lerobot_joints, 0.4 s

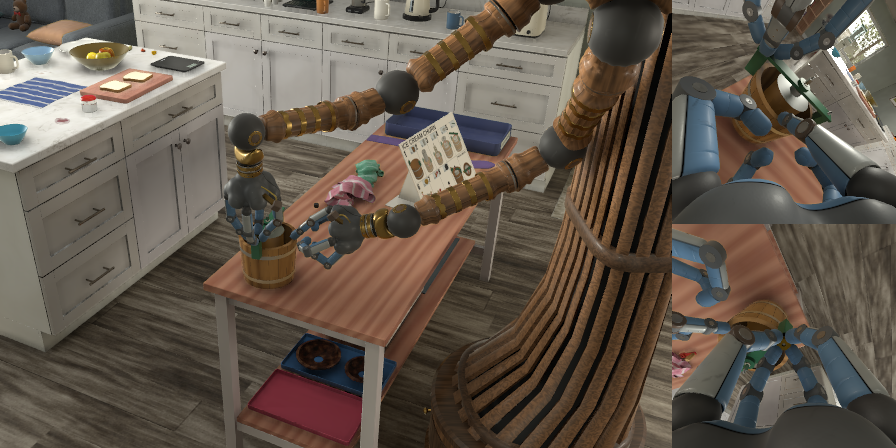R joints -6 49 -39 51 24 -97 44, 780 17 825, -3 -10 -99, 99 -15 -1, 14, tips 0 -17 178, 17 0 178, -1 17 179, -17 0 178. L joints 76 -42 -57 92 52 -28 82, 682 -44 786, 92 -25 -31, 30 -8 95, 15, tips 0 0 179, 34 0 132, 0 -34 132, -34 0 132. Torso joints 415. Base. Camera 615 1502 1714, -2 -87 -50, -100 1 2
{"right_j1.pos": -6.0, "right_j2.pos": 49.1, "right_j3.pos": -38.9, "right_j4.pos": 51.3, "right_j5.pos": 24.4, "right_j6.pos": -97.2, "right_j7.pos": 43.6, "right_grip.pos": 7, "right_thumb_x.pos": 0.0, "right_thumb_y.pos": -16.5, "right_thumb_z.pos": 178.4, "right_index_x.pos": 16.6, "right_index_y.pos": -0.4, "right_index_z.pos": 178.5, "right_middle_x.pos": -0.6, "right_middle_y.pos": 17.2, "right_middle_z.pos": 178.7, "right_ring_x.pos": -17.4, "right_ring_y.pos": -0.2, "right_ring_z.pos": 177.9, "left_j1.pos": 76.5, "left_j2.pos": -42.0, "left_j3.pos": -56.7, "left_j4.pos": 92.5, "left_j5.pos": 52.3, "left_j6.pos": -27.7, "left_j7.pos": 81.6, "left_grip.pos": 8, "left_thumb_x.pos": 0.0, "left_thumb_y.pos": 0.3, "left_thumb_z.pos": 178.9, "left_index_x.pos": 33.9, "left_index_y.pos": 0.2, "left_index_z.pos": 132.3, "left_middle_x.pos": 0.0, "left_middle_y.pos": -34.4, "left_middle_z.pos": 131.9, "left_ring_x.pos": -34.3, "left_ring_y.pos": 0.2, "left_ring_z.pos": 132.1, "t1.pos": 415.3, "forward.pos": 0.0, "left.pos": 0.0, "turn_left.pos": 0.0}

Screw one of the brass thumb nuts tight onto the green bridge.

{"right_j1.pos": -6.8, "right_j2.pos": 49.0, "right_j3.pos": -37.2, "right_j4.pos": 50.6, "right_j5.pos": 23.1, "right_j6.pos": -97.4, "right_j7.pos": 51.1, "right_grip.pos": 0, "right_thumb_x.pos": 0.0, "right_thumb_y.pos": -2.1, "right_thumb_z.pos": 169.9, "right_index_x.pos": -5.2, "right_index_y.pos": -0.5, "right_index_z.pos": 165.1, "right_middle_x.pos": 0.0, "right_middle_y.pos": -5.1, "right_middle_z.pos": 165.0, "right_ring_x.pos": 2.6, "right_ring_y.pos": 0.7, "right_ring_z.pos": 165.9, "left_j1.pos": 76.6, "left_j2.pos": -42.0, "left_j3.pos": -56.7, "left_j4.pos": 92.4, "left_j5.pos": 52.3, "left_j6.pos": -27.7, "left_j7.pos": 81.6, "left_grip.pos": 0, "left_thumb_x.pos": 0.0, "left_thumb_y.pos": -3.2, "left_thumb_z.pos": 176.7, "left_index_x.pos": 33.6, "left_index_y.pos": 0.3, "left_index_z.pos": 132.9, "left_middle_x.pos": 0.1, "left_middle_y.pos": -34.5, "left_middle_z.pos": 131.8, "left_ring_x.pos": -34.4, "left_ring_y.pos": 0.2, "left_ring_z.pos": 132.0, "t1.pos": 415.2, "forward.pos": 0.1, "left.pos": 0.2, "turn_left.pos": 0.0}
